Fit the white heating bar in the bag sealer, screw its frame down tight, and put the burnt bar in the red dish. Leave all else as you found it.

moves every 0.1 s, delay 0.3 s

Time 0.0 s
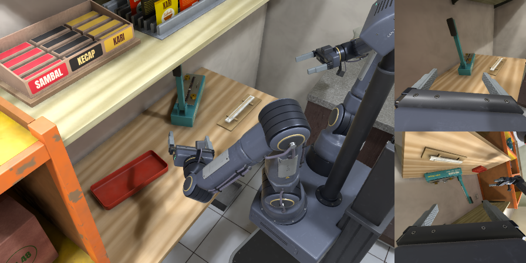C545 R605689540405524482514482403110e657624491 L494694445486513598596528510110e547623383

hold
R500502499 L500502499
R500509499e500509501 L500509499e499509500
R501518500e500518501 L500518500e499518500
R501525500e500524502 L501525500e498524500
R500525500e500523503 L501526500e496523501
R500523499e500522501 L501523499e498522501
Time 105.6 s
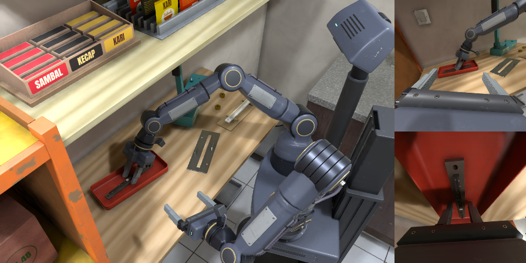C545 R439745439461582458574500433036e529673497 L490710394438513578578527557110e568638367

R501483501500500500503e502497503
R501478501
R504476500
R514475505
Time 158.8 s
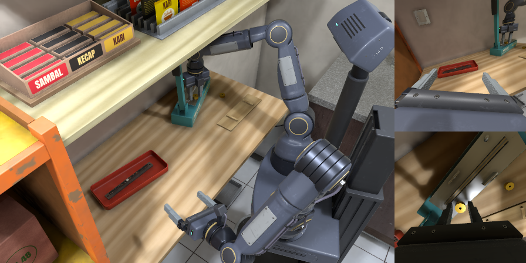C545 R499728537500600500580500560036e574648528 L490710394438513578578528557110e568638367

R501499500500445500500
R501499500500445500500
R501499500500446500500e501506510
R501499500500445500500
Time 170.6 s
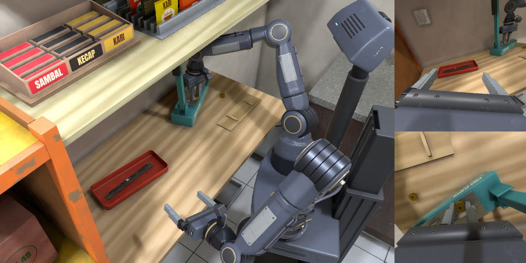C545 R499728537500600500427500432025e576655541 L490710394438513578578528557110e568638367

R501499500500555500500
R501499500500555500500
R501499500500556500500
R501499500500557500500
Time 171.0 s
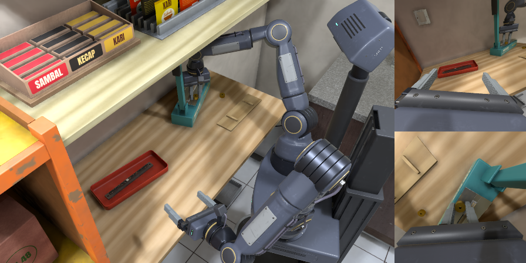C545 R499728537500600500403500477025e576654539 L490710394438513578578527557110e568638367

R501499500500556500500
R501499500500555500500
R500499500500556500500
R500499500500555500500
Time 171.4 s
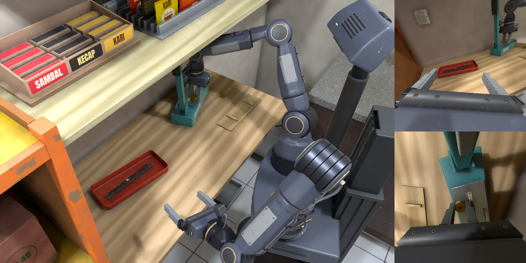C545 R499728537500600500415500553025e575652535 L490709394438513578578528557110e568638367

R500499500500555500500
R500499501500557500500
R500499501500556500500e498498495
R500499501500556500500
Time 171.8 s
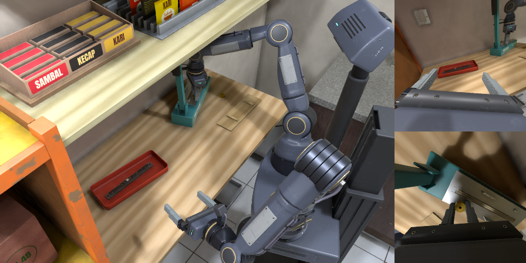C545 R499728537500600500478500598025e575650532 L490709394438513578578528557110e568638367

R500499501500555500500
R500499501500554500500
R501499500500487500500
hold
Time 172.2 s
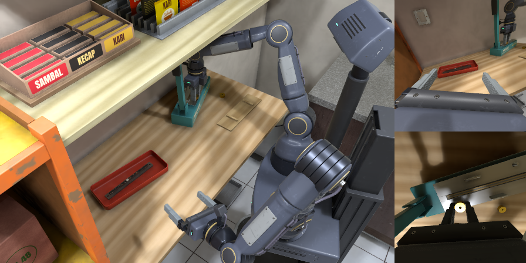C545 R499728536500600500554500584025e574648529 L490710394438513578578527557110e568638367

hold
hold
hold
R502499499500512500500
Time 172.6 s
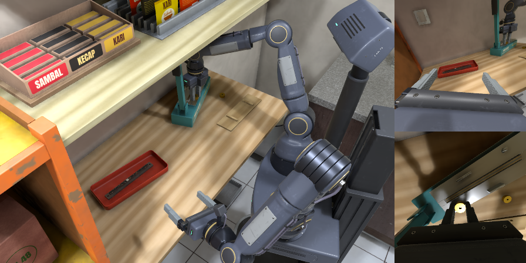C545 R499728537500600500564500577024e574648528 L490710394438513578578527557110e568638367

R502499499500523500500
R502499499500520500500
hold
R501499500500503500500
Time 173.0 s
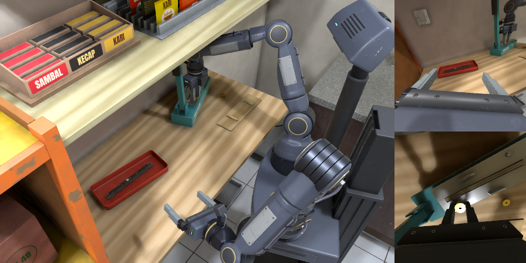C545 R499728537500600500565500576024e574648528 L490710394438513578578527557110e568638367

hold
R501499500500503500500
R501499500500514500500
R501499500500525500500
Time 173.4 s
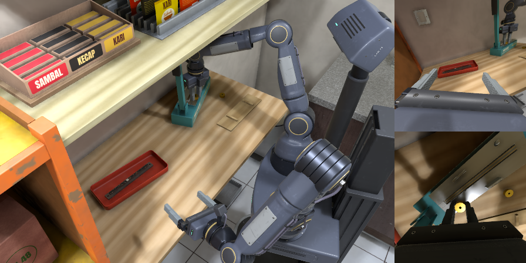C545 R499728536500600500577500564024e574647527 L490710394438513578578528557110e568638367

R501499501500521500500
hold
hold
hold
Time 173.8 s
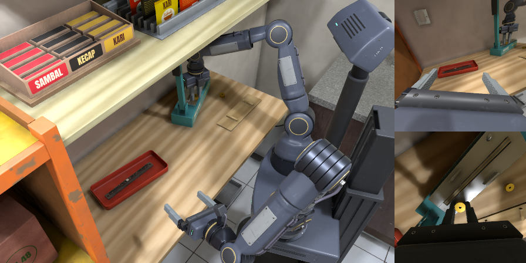C545 R499728536500600500586500551023e574647527 L490710394438513578578528557110e568638367

R501499501500502500519
hold
hold
hold
hold
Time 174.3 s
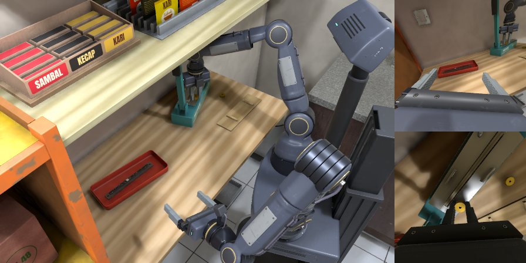C545 R499728536500600500590500544023e573647526 L490710394438513578578527557110e568638367

R501500499
hold
hold
hold
R501491500
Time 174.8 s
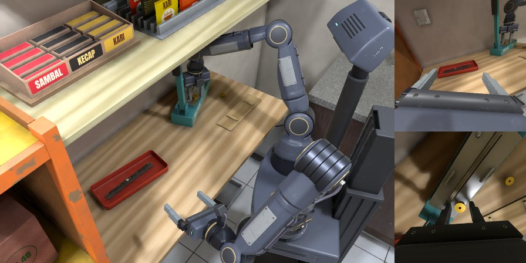C545 R499728537500600500590500543042e573647526 L490710394438513578578527557110e568638367

R501483500
R501477500
R503478501500498500500
R509480506500490500500
R516485512500480500500
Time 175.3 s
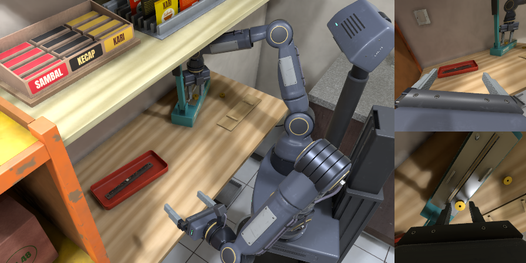C545 R499725537500600500590500543042e574647526 L490710394438513578578527557110e568638367

R522497518500473500500
R526509521500469500500
R528518521500467500500
R528522521500466500500
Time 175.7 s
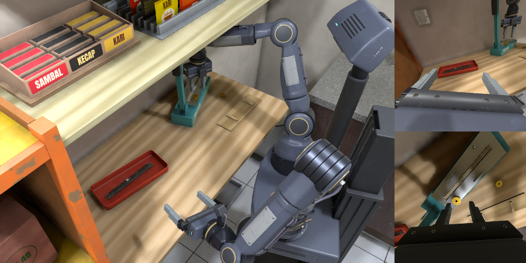C545 R502717539500600500584500555042e578645526 L490710394438513578578527557110e568638367

R527522521500466500500
R527523521500466500500
R526521520500467501500
R526520520500468500500
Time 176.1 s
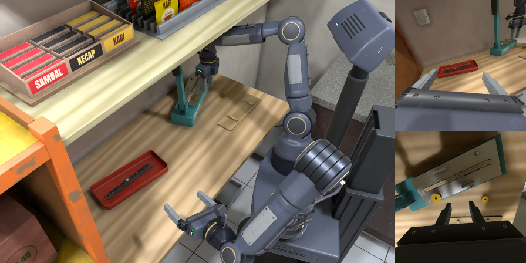C545 R513724548500600500550500586042e586644528 L490710394438513578578528557110e568638367

R524517518501471500500
R520513515501476500500
R515508511500483500500
R510504507500489500500
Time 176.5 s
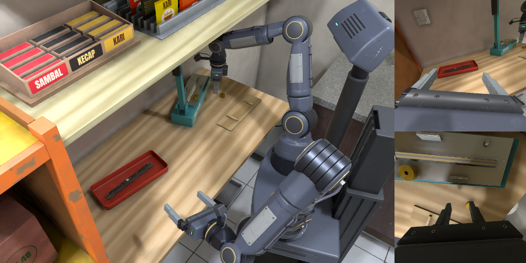C545 R523733556500600499505501600042e590644529 L490709394438513578578528557110e568638367

hold
R502500500
R501500500500500500500
hold
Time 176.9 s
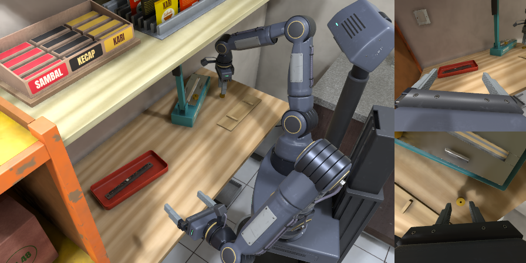C545 R530737562500600500479500598042e593645530 L490709394438513578578528557110e568638367

hold
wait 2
R500506499500500500494
R500512499
R501517500
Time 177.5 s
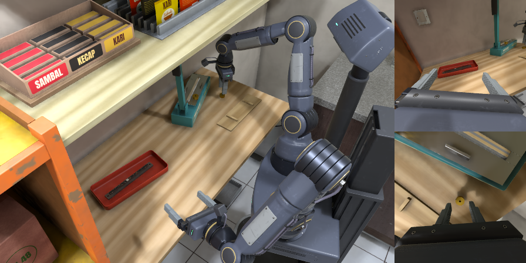C545 R530737562500600500477500597042e593645530 L490709394438513578578528557110e568638367

R501516500
R501514500
R501509500
R501504500
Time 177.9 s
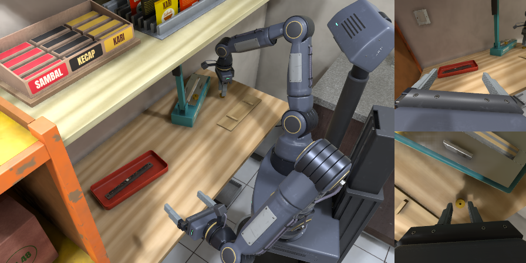C545 R530742562500600500477500597036e591645531 L490710394438513578578528557110e568638367

hold
hold
R501499499500500500479
hold
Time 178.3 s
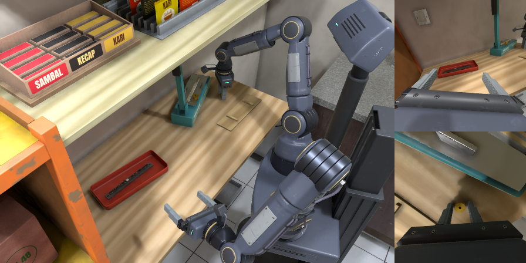C545 R530746562500600500477500597036e590646533 L490709394438513578578528557110e568638367

hold
hold
hold
hold
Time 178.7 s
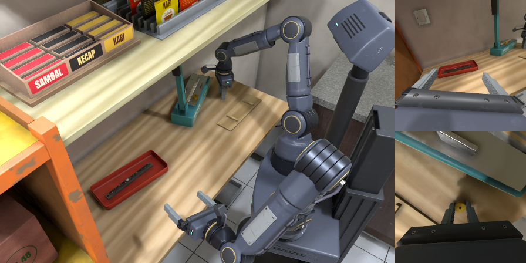C545 R530746562500600500477500597025e590646532 L490709394438513578578528557110e568638367

R501491500500499500500
R500482500500497500500
R497473501500488501500
R493469502500479500500
R489464503500471500500
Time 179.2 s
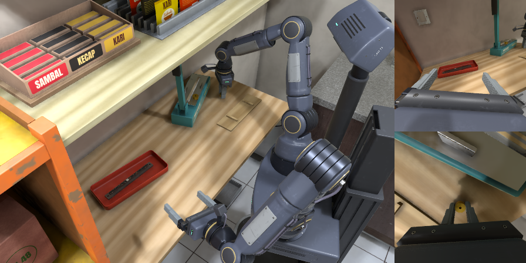C545 R530744562500600500476500597024e590646532 L490710394438513578578528557110e568638367

R485463503500468500500
R479468505500467500500
R473474507500466500500e486509513
R467480509500466500500
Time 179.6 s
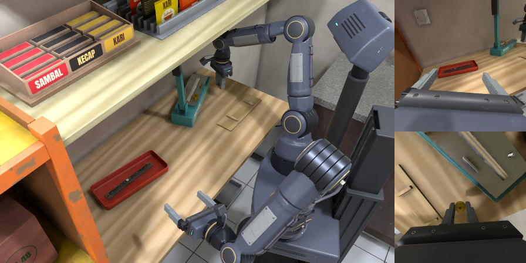C545 R526731563500600500447500585024e592645530 L490709394438513578578528557110e568638367

R464485510501467501500
R461488509501467501500
R462490509500468500500
R467495509500472500500
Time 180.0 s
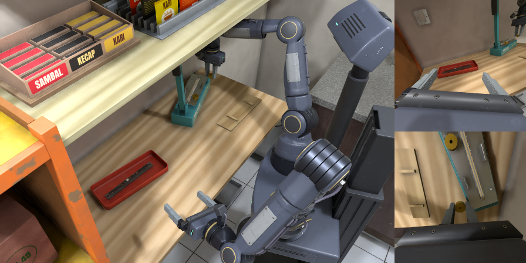C545 R514721566500600499413501550024e586648535 L490709394438513578578528557110e568638367

R473500507500476501500
R482503505501483501500
R489503503501489500500
R494502501500494500500
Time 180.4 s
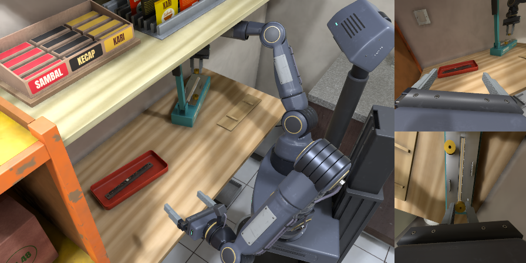C545 R499718570500600499400500509024e573657541 L490710394438513578578527557110e568638367

hold
hold
hold
hold
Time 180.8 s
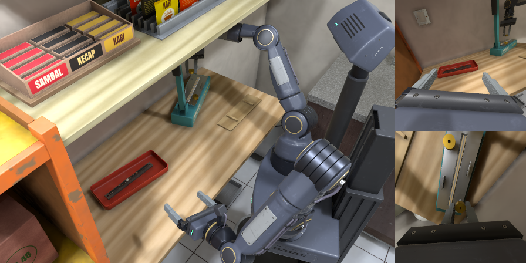C545 R494719571500600500400500494024e567661542 L490710394438513578578528557110e568638367

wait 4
R501500500
R501502500
R501504501
R501505501
R502505501
R502505500
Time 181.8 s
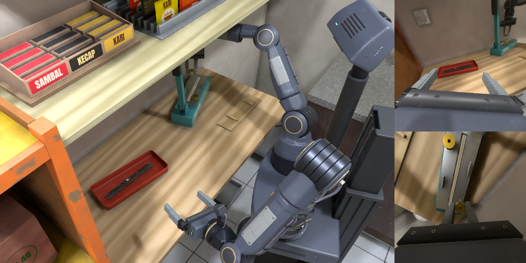C545 R494720571500600500400500494024e567661542 L490709394438513578578528557110e568638367

R501504500
R500505499
R501505499
R501505500
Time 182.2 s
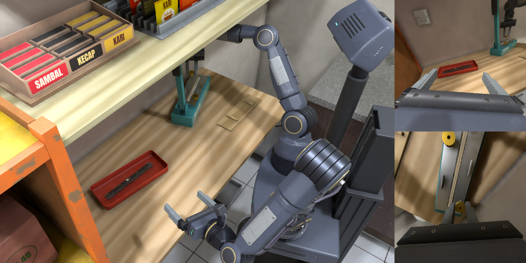C545 R495722572500600500400500494024e567661543 L490709394438513578578528557110e568638367

R501505500
R501505500
R501505499
R501505499
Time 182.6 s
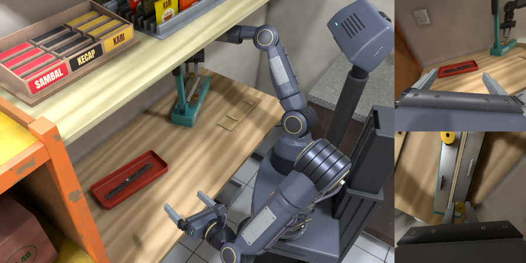C545 R494725572500600500400500494024e567661543 L490709394438513578578528557110e568638367

R501505499
R501504499
R501504499
hold
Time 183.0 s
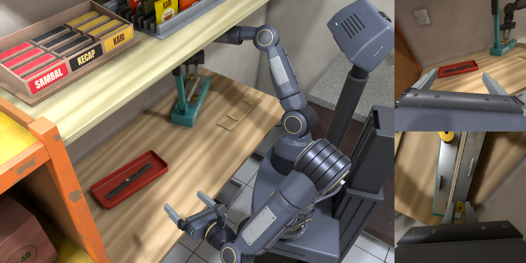C545 R495727572500600500400500495024e567662544 L490709394438513578578528557110e568638367

R501499499
hold
hold
hold
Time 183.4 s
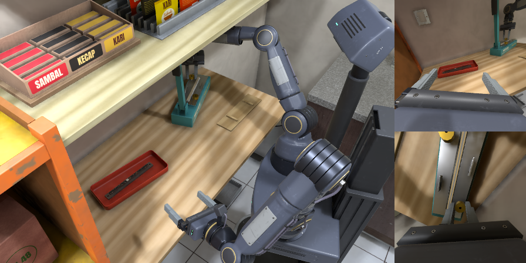C545 R494727572500600500400500494024e567662544 L490710394438513578578528557110e568638367

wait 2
R501500499500505501500
R501500499500511501500
R500500499500520500500
R500500499500529500500
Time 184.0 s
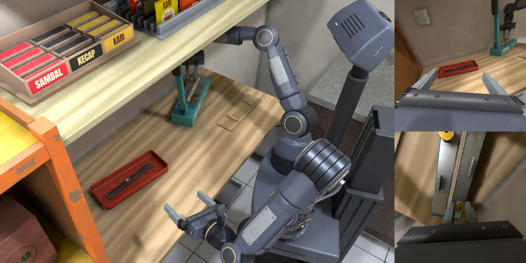C545 R494727572500600500400500494024e567662544 L490709394438513578578528557110e568638367

R500500499500541501500
R500500499500550501500
R500500499500556500500
R500500499500557500500
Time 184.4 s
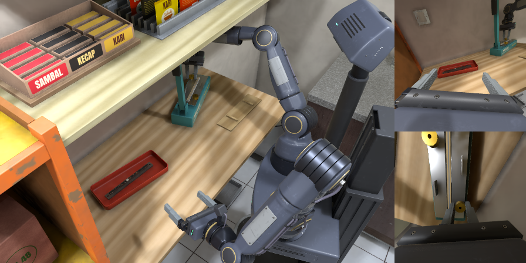C545 R494727572500600500402500521024e567661543 L490709394438513578578528557110e568638367

R501500499500557501500
R501500499500557500500
R501500499500557500500
R501500499500557500500
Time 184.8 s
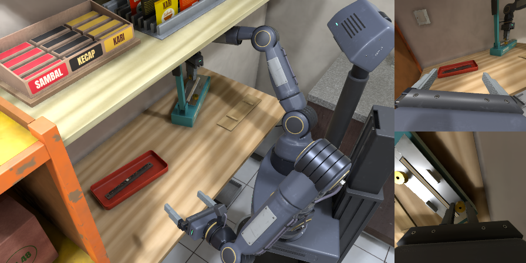C545 R494727572500600500443500582024e565660540 L490709394438513578578528557110e568638367

R501500499500557500500
R501500499500557500500
R501500499500556500500
R501500499500556500500
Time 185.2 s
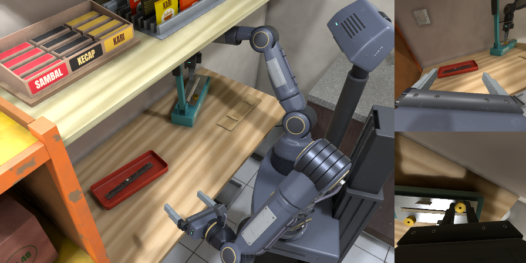C545 R494727572500600500521500598024e564658537 L490709394438513578578528557110e568638367

R501500499500556500500
R501500499500556500500
R501500499500557500500e496499495
R501500499500557500500
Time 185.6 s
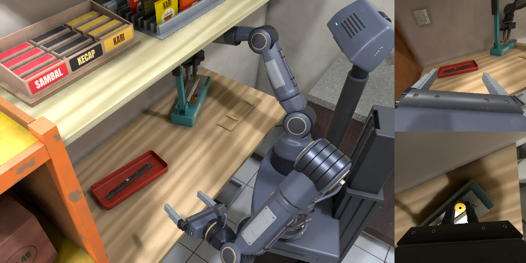C545 R494727572500600500586500552024e562657534 L490709394438513578578528557110e568638367

R501500499500556500500
R501501499500557500511
R501501499500558500500
R501501499500553500500
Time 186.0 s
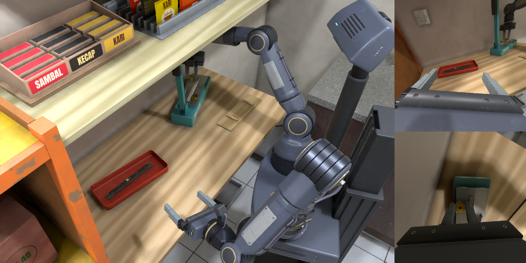C545 R495727572500600500597500475024e560656531 L490710394438513578578528557110e568638367

R501501499500534500500
R501500499500514500500
hold
hold
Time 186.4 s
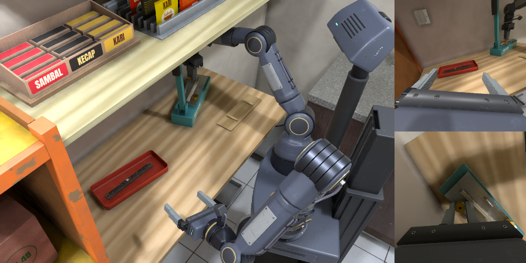C545 R495727572500600500550500413024e558655527 L490709394438513578578528557110e568638367

hold
hold
R501500500500478500500
R501500500500456500500
R501499500500444500500
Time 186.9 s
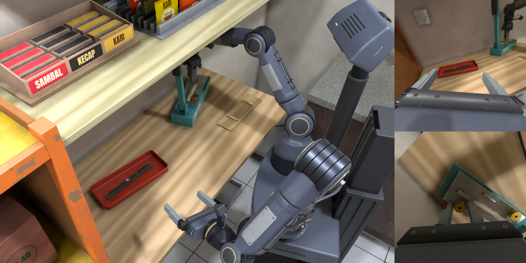C545 R495728572500600500539500408035e558655527 L490709394438513578578528557110e568638367

R501498500500445500500
R501498500500445500500
R501499500500444500500
R500499499500445500500
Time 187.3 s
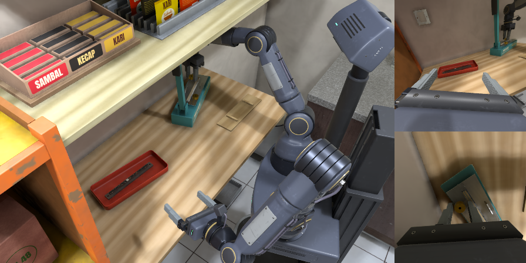C545 R495728572500600500578500438035e559655529 L490709394438513578578528557110e568638367

R501499499500445500500
R501499500500446500500
R501500500500445500500
R501500500500444500500
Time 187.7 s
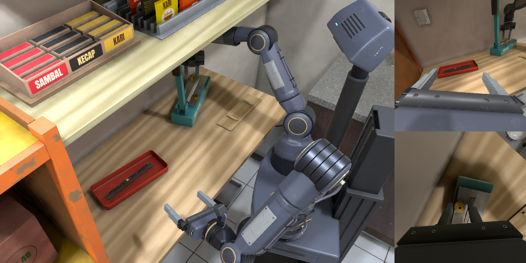C545 R495728572500600500599500513035e561656532 L490709394438513578578528557110e568638367

R501499499500444500500
R501499500500445500500
R500499500500444500500
R501500500500445500500
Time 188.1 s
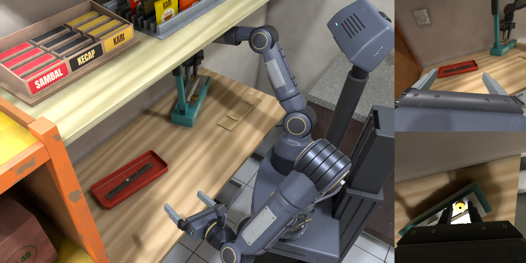C545 R495728572500600500561500579035e563657535 L490709394438513578578528557110e568638367

R501500499500444500500e505505510
R501499499501445500500
R501499500501445500500
R501499500500444500500
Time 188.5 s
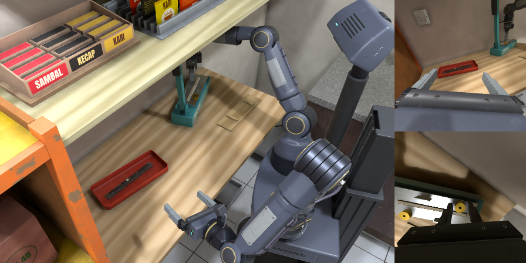C545 R494728572500600500486500599035e564659538 L490709394438513578578528557110e568638367

R501499500500444500485
R501499500500445500500
R501499499500451500500
R501500499500489500500
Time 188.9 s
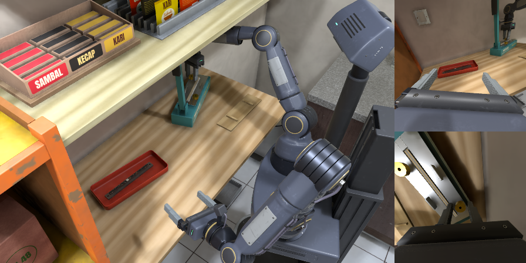C545 R495728572500600500420500560035e566660541 L490709394438513578578528557110e568638367

R501500500500529500500
R501500499500551500500
R501500499500556500500
R501500499500555500496
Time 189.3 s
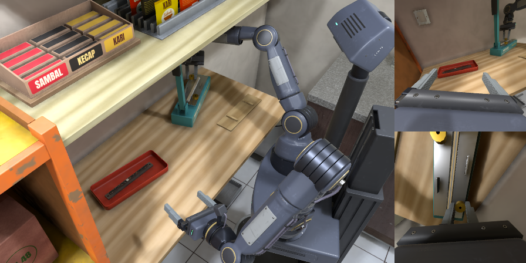C545 R494727572500600500400500508024e567661543 L490709394438513578578528557110e568638367

R501500499500555500500
R501500499500555500500
R501500499500555500500
R501500499500556500500
